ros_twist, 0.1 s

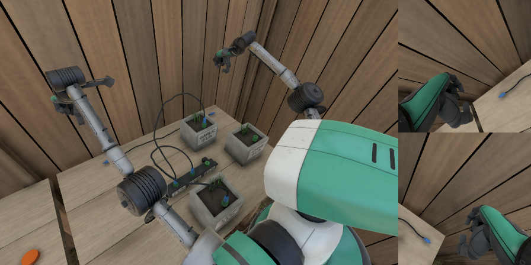R 723 -333 312, 11 -13 -99, 99 2 10, 14, tips 18 27 106, 18 67 107, 6 43 75, -10 40 66, -21 39 59. L 720 340 303, 0 19 -98, -100 0 0, 15, tips 17 -26 106, 17 -68 107, 7 -43 74, -10 -40 66, -22 -39 60. Base. Camera 110 323 722, 54 -47 -70, -62 -78 5

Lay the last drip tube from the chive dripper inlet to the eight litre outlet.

right_twist: {linear: {x: 0.000, y: 0.000, z: 0.000}, angular: {x: 0.00, y: 0.00, z: 0.00}}
right_gripper: {position: 0.014}
right_thumb: {thumb_x: 0.000, thumb_y: 0.000, thumb_z: 0.000}
right_index: {index_x: 0.000, index_y: 0.000, index_z: 0.000}
right_middle: {middle_x: 0.000, middle_y: 0.000, middle_z: 0.000}
right_ring: {ring_x: 0.000, ring_y: 0.000, ring_z: 0.000}
right_little: {little_x: 0.000, little_y: 0.000, little_z: 0.000}
left_twist: {linear: {x: 0.000, y: 0.000, z: 0.000}, angular: {x: 0.00, y: 0.00, z: 0.00}}
left_gripper: {position: 0.015}
left_thumb: {thumb_x: 0.000, thumb_y: 0.000, thumb_z: 0.000}
left_index: {index_x: 0.000, index_y: 0.000, index_z: 0.000}
left_middle: {middle_x: 0.000, middle_y: 0.000, middle_z: 0.000}
left_ring: {ring_x: 0.000, ring_y: 0.000, ring_z: 0.000}
left_little: {little_x: 0.000, little_y: 0.000, little_z: 0.000}
cmd_vel: {linear: {x: 0.043, y: -0.022}, angular: {z: 0.00}}
